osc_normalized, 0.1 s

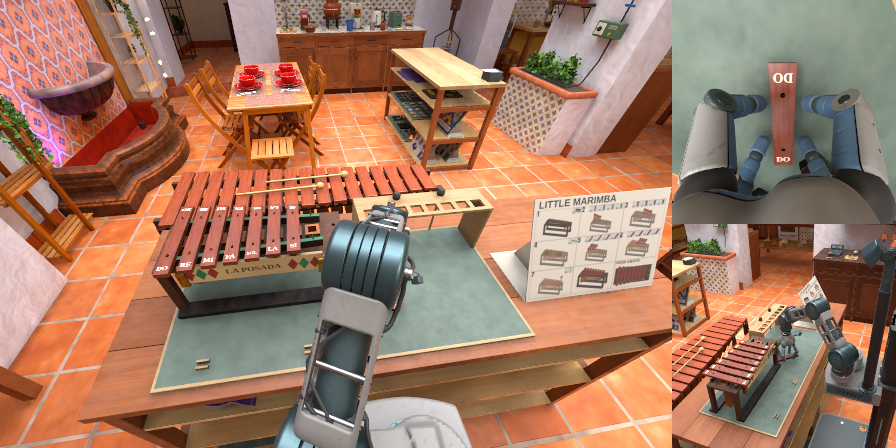R 455 -27 35, 0 0 -100, -2 100 0, 68, tips 0 -43 157, 43 0 157, 0 43 157, -44 0 158. Base. Head -8 43. Camera 22 152 723, 73 -10 -68, -14 -99 0

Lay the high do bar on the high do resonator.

[0.000, 0.000, -0.005, 0.000, 0.000, 0.000, 0.15, 0.000, 0.000, 0.000, 0.000, 0.000, 0.000, 0.000, 0.000, 0.000, 0.000, 0.000, 0.000, 0.000, 0.000, 0.000, 0.000, 0.000]
